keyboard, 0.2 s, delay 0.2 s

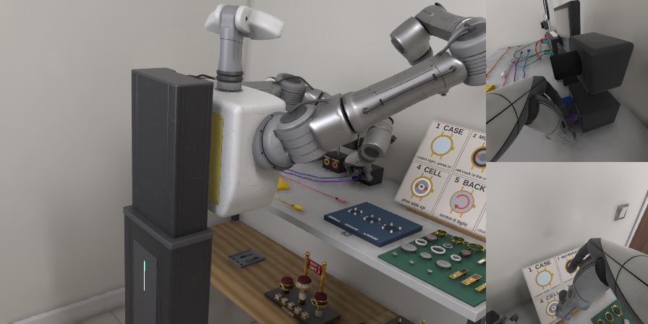R 553 259 1494, 6 81 58, 99 0 -10, 22, tips 15 24 122, 17 77 124, 7 47 80, -11 44 71. L 464 626 1750, 35 89 29, 63 1 -77, 0, tips 18 -41 122, 19 -61 123, 7 -49 67, -11 -46 60. Base. Camera 655, 2 32 95, 100 -6 0

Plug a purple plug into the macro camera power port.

L> d2 w3 thumb -1 0 0 index 0 1 -1
